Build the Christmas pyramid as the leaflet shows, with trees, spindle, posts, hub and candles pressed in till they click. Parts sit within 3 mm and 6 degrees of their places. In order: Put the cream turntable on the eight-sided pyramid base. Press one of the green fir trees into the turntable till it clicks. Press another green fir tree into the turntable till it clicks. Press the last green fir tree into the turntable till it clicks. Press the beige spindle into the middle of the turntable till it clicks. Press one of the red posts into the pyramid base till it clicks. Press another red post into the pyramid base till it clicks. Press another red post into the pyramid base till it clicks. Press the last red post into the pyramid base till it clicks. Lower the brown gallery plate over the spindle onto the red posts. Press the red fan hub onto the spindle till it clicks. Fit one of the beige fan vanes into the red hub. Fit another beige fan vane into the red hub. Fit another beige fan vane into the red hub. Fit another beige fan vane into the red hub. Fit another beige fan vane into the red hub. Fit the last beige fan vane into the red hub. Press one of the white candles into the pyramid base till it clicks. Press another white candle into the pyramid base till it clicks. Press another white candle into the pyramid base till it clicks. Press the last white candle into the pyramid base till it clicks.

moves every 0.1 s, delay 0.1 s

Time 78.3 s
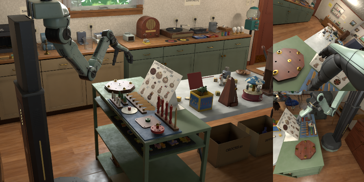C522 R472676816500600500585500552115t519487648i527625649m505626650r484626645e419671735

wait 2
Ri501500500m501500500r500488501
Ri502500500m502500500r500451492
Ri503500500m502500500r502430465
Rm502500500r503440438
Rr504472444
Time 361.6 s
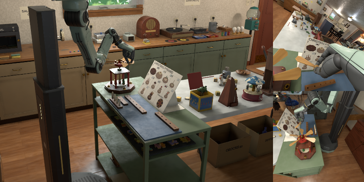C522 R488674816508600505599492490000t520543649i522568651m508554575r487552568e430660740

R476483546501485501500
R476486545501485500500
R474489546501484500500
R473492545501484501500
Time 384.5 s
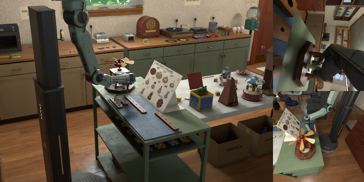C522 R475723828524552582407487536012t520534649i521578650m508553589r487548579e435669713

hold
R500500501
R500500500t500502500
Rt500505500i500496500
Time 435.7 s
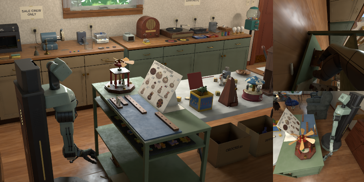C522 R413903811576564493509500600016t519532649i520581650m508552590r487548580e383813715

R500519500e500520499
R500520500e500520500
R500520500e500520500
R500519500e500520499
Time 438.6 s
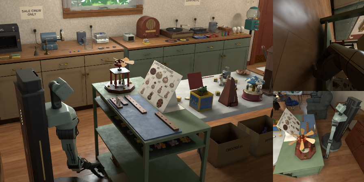C522 R425940810565574483526500597016t519532649i520581650m508552590r487548580e388842721

hold
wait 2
R500501500
R500502500
R500503500
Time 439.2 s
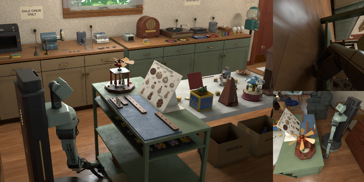C522 R425941810565574483526500597016t519532649i520581650m508552590r487548580e388842722

R500503500
R500504500
R500504500
R500500500t501500499
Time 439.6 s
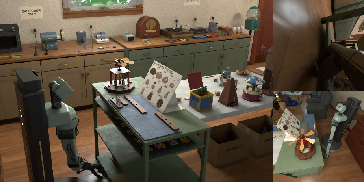C522 R425942810565574483526500597016t519531649i520580650m508552590r487548580e388841724

hold
hold
hold
hold
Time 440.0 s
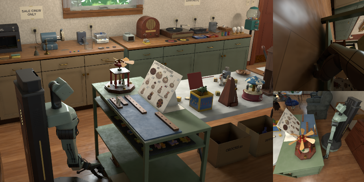C522 R425942810565574483526500597016t520531648i520581650m508552590r487548580e388841723

hold
Ri500499500
Rt500503500i500496500
Rt500504500i500495500
Ri501495500
Rt500503501i501494500
R500501499t500503501i501494500
Rt500503500i501494500
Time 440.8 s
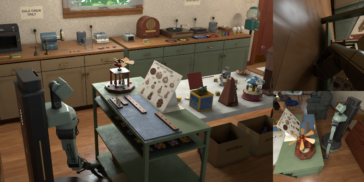C522 R425941810565574483526500597009t520536649i521576651m508552589r487548580e388841723

Rt500506500i501493500
Ri501492499
Rt499505500i501491499
Rt499505500i501491499
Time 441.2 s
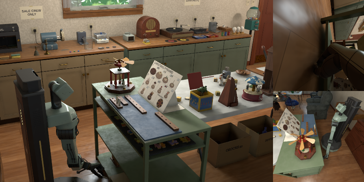C522 R425941810565574483526499597002t520541649i521571651m508552589r487548580e388841723

Rt500505499i501493498
Rt502510496i502488495m500500497r500500497
Rt502516494i503482493m500500496r500500496
hold
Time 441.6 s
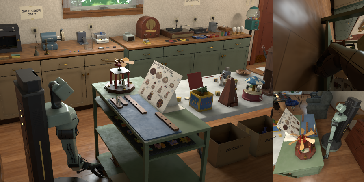C522 R425941810565574483526499597000t519542649i521569651m508552588r487548578e388841723

Rm500500496r500500496
Rt503515495m500500496
Rm500500496r500500497
Rm500500496r500501497
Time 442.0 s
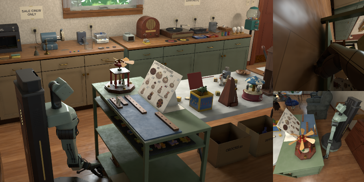C522 R425941810565574483526499597000t519543648i521568651m508553583r487548574e388841723

hold
Rm500500496r500501497
Ri503484494r500501497
R500502498502500499500t503511497i502487496m500501497
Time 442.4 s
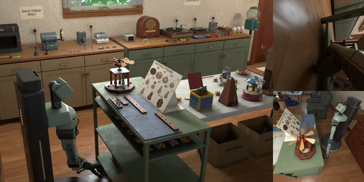C522 R425941810565574483526499597000t519543648i521568651m508553579r487549570e388841723

R500502498505500499500t503509498i502489497m500501498r500501498
R500502497506500498500t503507498i502491497r499502499
R500502498506500498500t503507498i501492497
R500503498505500499500t503506498i501493498m500500501
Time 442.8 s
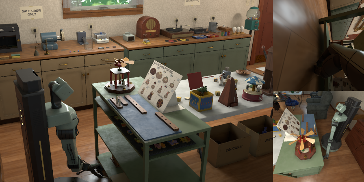C522 R425941810567574488526492596000t519542649i522568651m508554576r486551568e388842722

Ri500494498r500499501
Ri501495499m500500502r501499502
Rt505505499m500499503r501499503
hold
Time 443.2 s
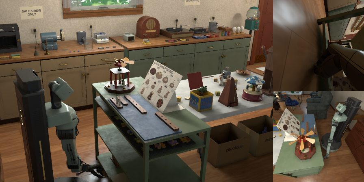C522 R425942810567574491526489596001t518542648i521569651m508554578r486551569e387842721

Rt504505499m500500502r500499502
Rt504506499m500500502
Rt505510498i501490497m500500501
Rt506514496i502486495m500500499r500501499
R502501499498500500500m500501497r500501498
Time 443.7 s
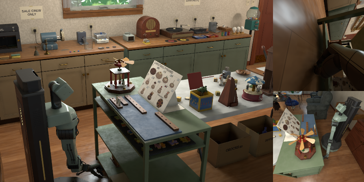C522 R425942810567574491526489596000t518542649i521568651m508553581r487550571e387842721

R502499499496500501500i502486495m500500497r500501497
R501497500496500502500t506514496m500501497
R500495501496500502500t504511497i501490497r500501498
R496495502496500501500t503508498i501493498
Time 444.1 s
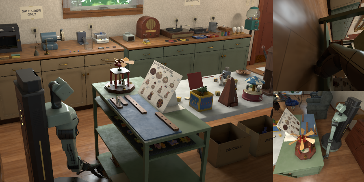C522 R425941809566574487526494596000t520542649i522568651m508553578r487551569e388843720

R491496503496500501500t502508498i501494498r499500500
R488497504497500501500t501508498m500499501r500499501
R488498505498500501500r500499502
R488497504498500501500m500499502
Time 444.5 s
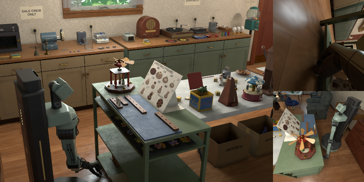C522 R421939810565574483526500597000t522545648i522565650m508554577r486551568e387842721

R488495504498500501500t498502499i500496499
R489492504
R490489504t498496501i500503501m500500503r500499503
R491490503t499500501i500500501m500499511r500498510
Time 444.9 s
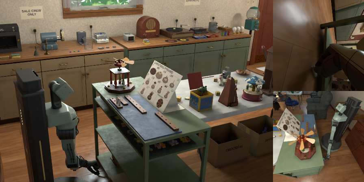C522 R416936812564575481526502597000t521546647i522563649m508553579r486551570e385842723

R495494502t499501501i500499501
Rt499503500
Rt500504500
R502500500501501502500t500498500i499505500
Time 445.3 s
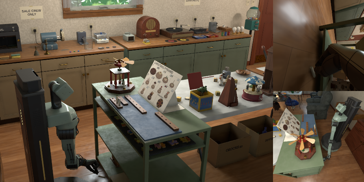C522 R414934813564575481526502597000t519546648i522563651m508552589r486549579e384842721

R507500499503503506500t500494500i498511501
R512502497505506510500t500490500i499512500
R515503496507508512500t500489500i498518500
R516502496507507513500t500491500i499511498
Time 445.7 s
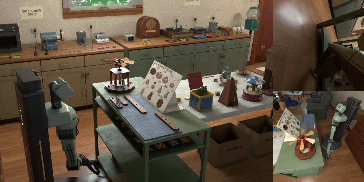C522 R418935812554582482532500595003t519540649i521572652m508552589r486549580e387844718

R515501496506506512500t500494500i499506499
R510500498505505508500
R505500499
hold
